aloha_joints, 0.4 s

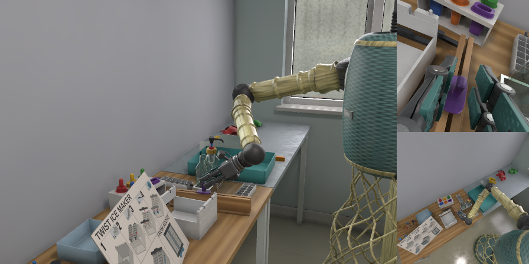R joints 72 42 73 122 12 97 114, 695 -172 924, 75 -34 -57, -41 -91 0, 26. Torso joints 790. Camera 908 1301 1545, -12 -96 -27, -99 12 -1
[1.264, 0.740, 1.282, 2.134, 0.207, 1.686, 1.996, 0.23, 0.790]

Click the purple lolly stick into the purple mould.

[1.257, 0.740, 1.274, 2.090, 0.196, 1.641, 1.996, 0.23, 0.790]
